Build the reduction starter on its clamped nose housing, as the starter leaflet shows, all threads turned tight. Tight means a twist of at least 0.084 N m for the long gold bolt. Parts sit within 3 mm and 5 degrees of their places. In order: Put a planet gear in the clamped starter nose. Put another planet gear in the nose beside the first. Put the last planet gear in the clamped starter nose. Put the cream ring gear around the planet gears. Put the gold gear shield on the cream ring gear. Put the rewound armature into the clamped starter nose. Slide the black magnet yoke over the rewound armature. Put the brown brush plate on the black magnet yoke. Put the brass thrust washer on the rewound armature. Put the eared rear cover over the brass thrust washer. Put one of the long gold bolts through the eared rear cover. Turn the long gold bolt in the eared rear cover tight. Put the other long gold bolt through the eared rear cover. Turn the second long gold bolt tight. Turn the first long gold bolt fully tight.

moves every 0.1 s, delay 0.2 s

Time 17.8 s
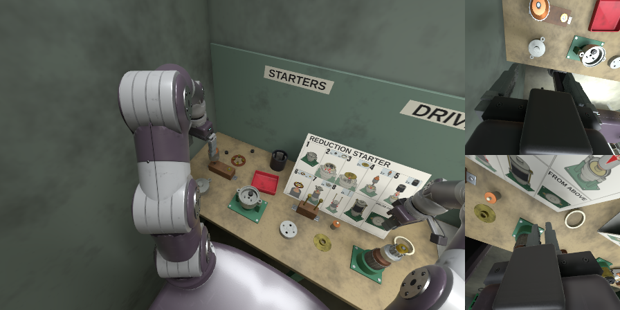C549 R639669312499600500598501520014e601565277 L470630374500600500587500451094e471540313

R541533486500493499500
R534529488500494498500
R526523491500496498500
R515514495
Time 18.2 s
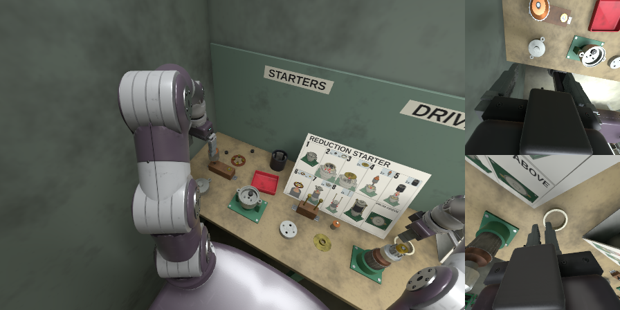C549 R657682307499600500595501531014e614580276 L470630374500600500587500451094e471540313

R507506497500499499500
R502501499
hold
hold
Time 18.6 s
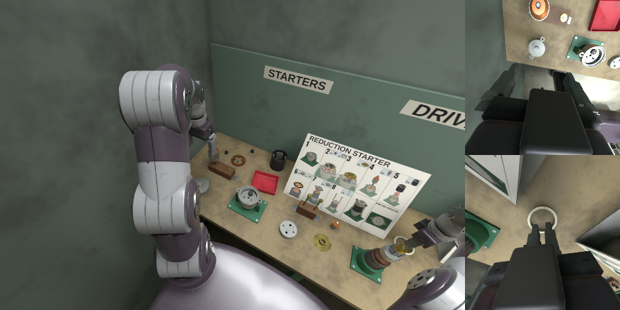C549 R664688304500600500594501534014e618588275 L470630374500600500587500451094e471540313

hold
hold
R498499500
hold
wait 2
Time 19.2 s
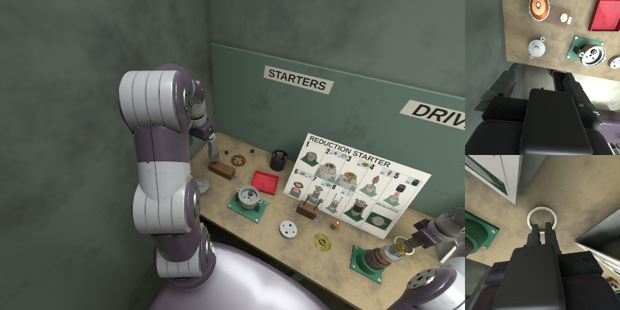C549 R664689304500600500594500535014e618588275 L470630374500600500587500451094e471540313

R498508500 L508497494
R498517501501500500500 L519495488
R498520501 L531494483
R499516500 L539493482
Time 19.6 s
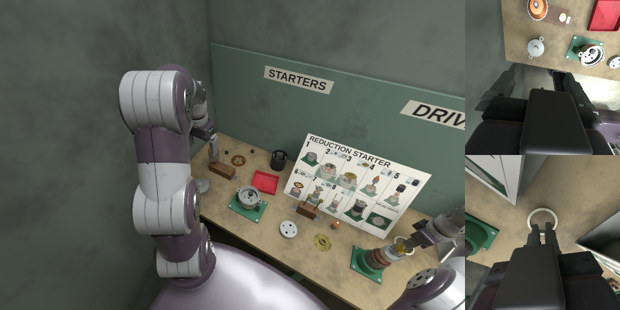C549 R664691305500600500594500535014e618589275 L473630373500600500587500451094e472540312

R499509499 L545496485
R499503499500500500540 L548499490
R499499500500500500540 L547503496
R499499500500500500540 L543505500
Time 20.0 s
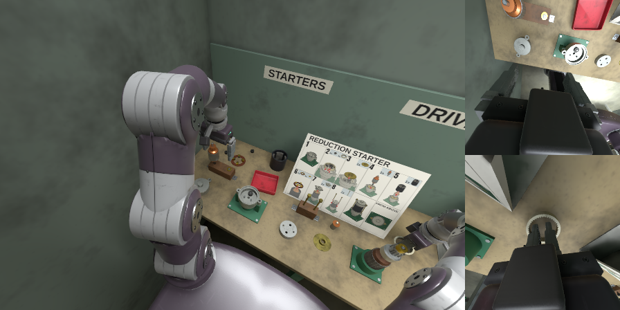C548 R664697305500600500594500535014e619594277 L489628367499600501587501451094e476538307

R499499500500500500540 L534505503
R499499499500500500540 L524504503
R499498499500500500540 L512502502
R499498499500500500540
